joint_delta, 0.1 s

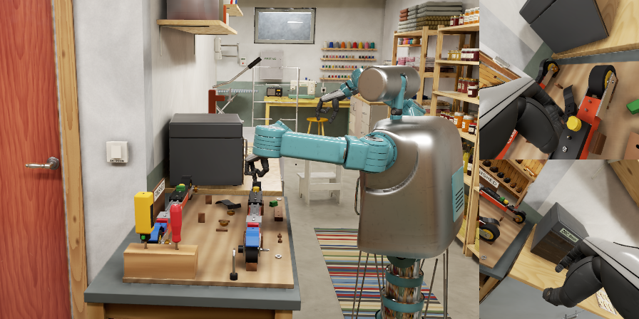R joints 121 75 -76 119 90 -78 31, 459 -308 1218, 17 5 -98, 95 26 18, 21, tips 15 22 125, 15 72 126, 6 44 74. L joints 105 34 -96 109 58 -77 80, 540 114 1021, 1 0 -100, -100 -1 -1, 0, tips 21 -44 80, 17 -49 125, 6 -43 74. Torso joints 301. Base. Camera -410 1676 1495, 54 -82 -21, -84 -55 1

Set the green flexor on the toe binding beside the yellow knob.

R500500500500500500500501t500500500i500500500m500500500 L504500502498506498496500t500500500i500500500m500500500 B500500500
